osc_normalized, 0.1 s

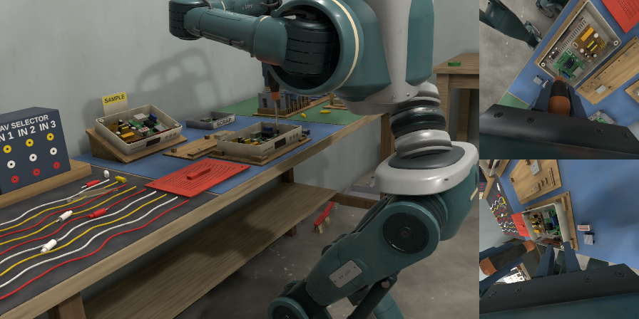R 343 -187 118, 0 67 -75, -1 -75 -67, 20. L 345 -96 171, -1 -1 -100, 89 46 -2, 29. Base. Camera -381 975 376, 60 -74 -31, -79 -61 -8

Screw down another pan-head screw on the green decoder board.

[0.000, 0.000, 0.000, 0.000, 0.000, 0.000, 0.64, 0.000, -0.004, 0.000, -0.004, 0.001, -0.070, 1.00, 0.000, 0.000, 0.000]
